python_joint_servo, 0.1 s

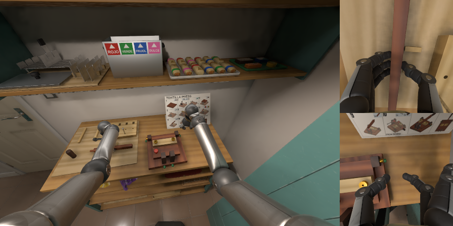R joints 34 -2 -13 75 -9 -91 103, 700 -132 173, 30 -4 -95, 14 -99 8, 27, tips 0 -23 145, 23 101 130, 0 22 147, -23 101 131. L joints 40 7 11 42 47 -78 129, 620 445 37, -2 13 -99, 99 15 0, 18, tips 0 18 143, 23 -18 146, 0 -18 146, -23 -18 146. Torso joints 936. Base. Head 0 41. Camera 141 1 810, 75 0 -66, 0 -100 0
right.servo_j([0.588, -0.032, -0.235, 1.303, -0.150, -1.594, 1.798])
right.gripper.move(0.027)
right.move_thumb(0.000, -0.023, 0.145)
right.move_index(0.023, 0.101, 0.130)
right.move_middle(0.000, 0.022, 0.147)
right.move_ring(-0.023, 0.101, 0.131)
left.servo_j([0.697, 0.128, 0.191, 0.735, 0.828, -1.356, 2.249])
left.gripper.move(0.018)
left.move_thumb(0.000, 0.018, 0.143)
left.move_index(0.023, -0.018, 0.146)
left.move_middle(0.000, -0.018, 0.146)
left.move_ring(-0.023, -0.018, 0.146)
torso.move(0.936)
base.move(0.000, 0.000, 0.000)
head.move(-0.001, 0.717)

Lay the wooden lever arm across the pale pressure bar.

right.servo_j([0.569, -0.021, -0.232, 1.358, -0.143, -1.617, 1.804])
right.move_thumb(0.000, -0.024, 0.145)
right.move_index(0.023, 0.103, 0.129)
right.move_ring(-0.023, 0.103, 0.128)
left.servo_j([0.686, 0.137, 0.153, 0.783, 0.877, -1.409, 2.219])
left.gripper.move(0.003)
left.move_thumb(0.000, -0.014, 0.125)
left.move_index(0.023, 0.001, 0.139)
left.move_middle(0.000, 0.001, 0.139)
left.move_ring(-0.023, 0.000, 0.139)
